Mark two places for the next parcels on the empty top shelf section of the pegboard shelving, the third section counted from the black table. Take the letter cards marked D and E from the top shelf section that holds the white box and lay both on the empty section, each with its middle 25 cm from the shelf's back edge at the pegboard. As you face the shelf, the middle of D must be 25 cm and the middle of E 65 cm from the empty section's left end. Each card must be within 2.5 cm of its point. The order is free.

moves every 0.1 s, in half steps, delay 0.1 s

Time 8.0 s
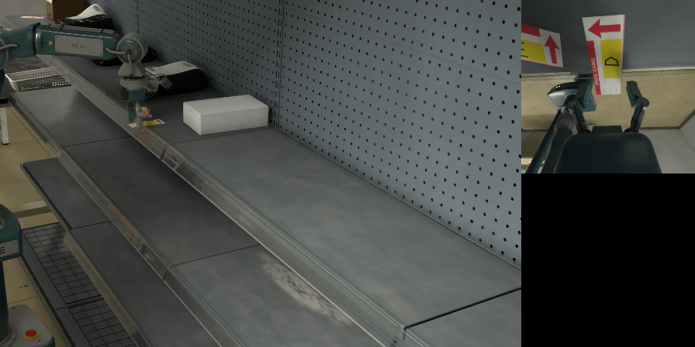C522 R421660720500600500550500414052

R497496499500500500486
hold
hold
hold
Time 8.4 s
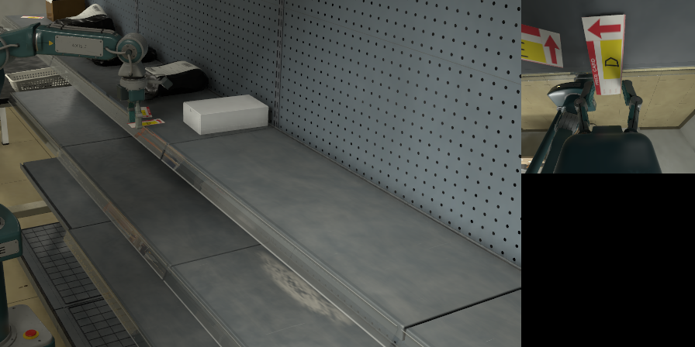C522 R421660720500600500550500414039

R499496498500500500497
hold
R498496501
R498486501
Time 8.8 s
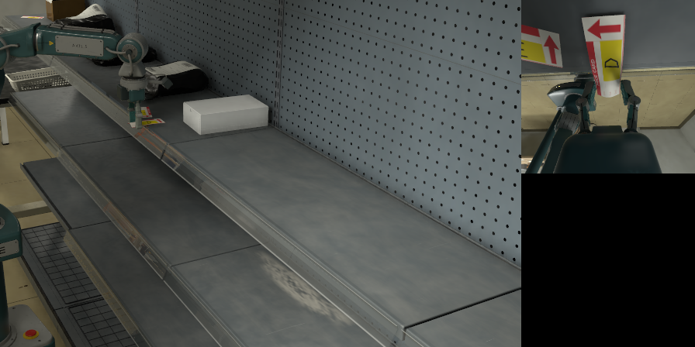C522 R422659720500600500550500414036

R498474501
R506466504
R517464511
R523468515
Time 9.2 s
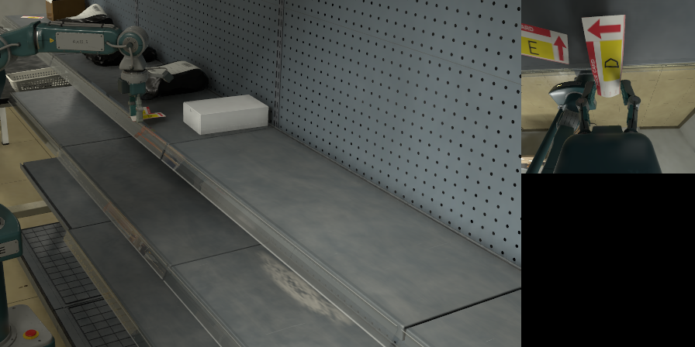C522 R423654721500600500550500414036

R523478515
R514486509
hold
R498496501500498500500
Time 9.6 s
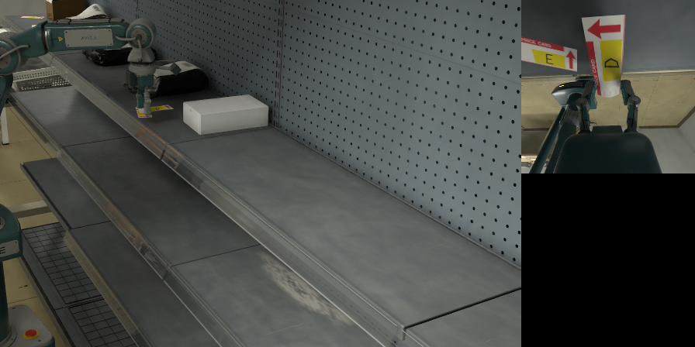C522 R427650723500600500550500414036

hold
R497498499500500500500
hold
B499495500
B497487500
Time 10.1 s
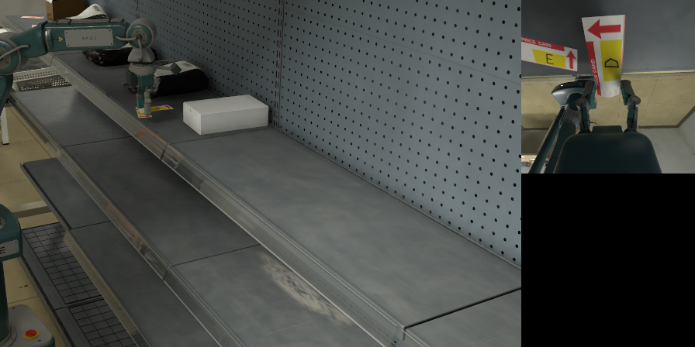C522 R427651723500600500551500414036

B495477500
B494467500
B492458500
B490451500
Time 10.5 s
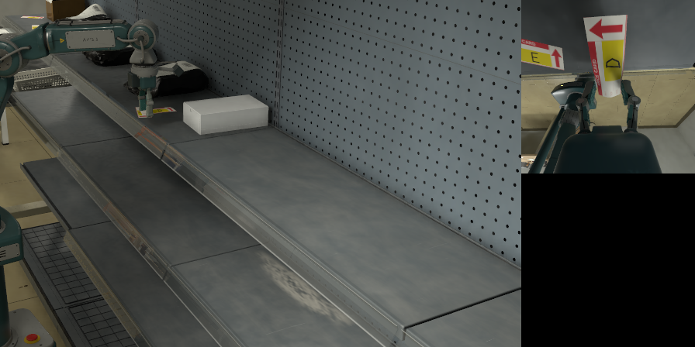C522 R430650716500600500551500414036

B489445500
B488441500
B487437501
B487434501
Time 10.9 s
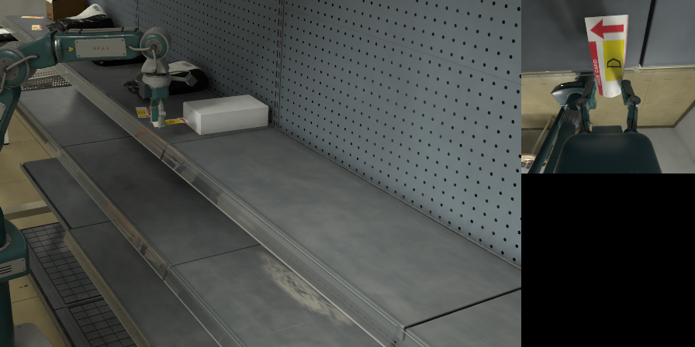C522 R441651694500600500551500414036

B487431500
B486431500
B486433500
B487436500
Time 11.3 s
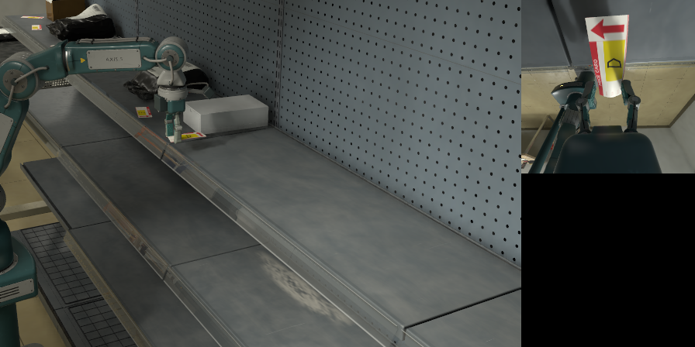C522 R454651668500600500551500414036

B488440500
B489445500
B490451500
B492459500
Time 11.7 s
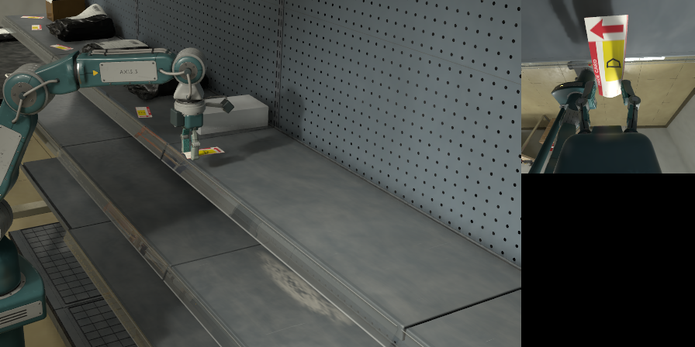C522 R466651643500600500551500414036

B494467500
B495476500
B497485500
hold
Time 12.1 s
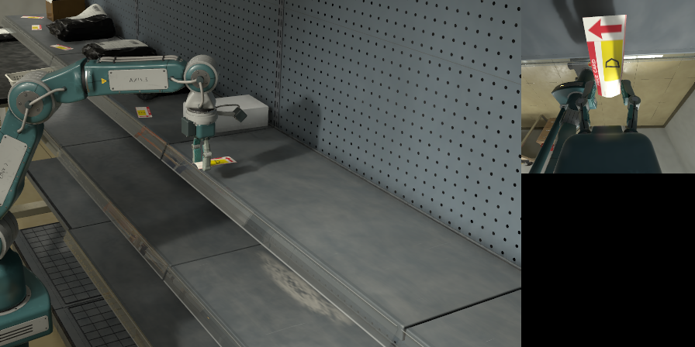C522 R473651630500600500551500414036

hold
hold
hold
hold
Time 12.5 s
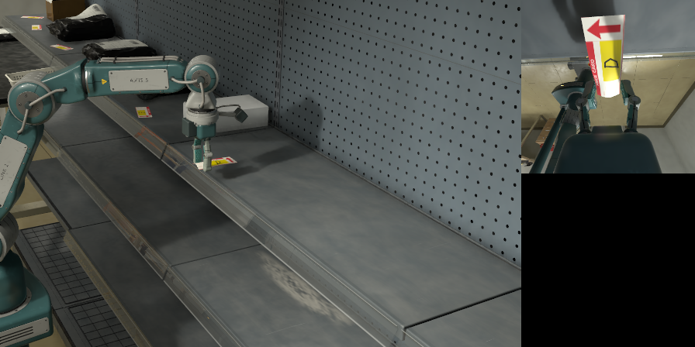C522 R473650629500600500551500414036

hold
hold
hold
hold
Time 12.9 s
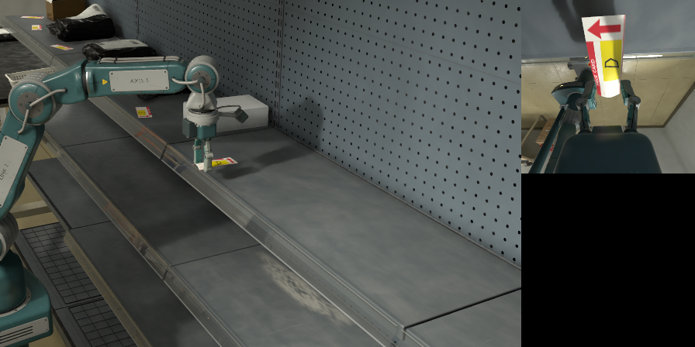C522 R474651629500600500551500414036

R519500510
R541504523
R555512530
R555514530
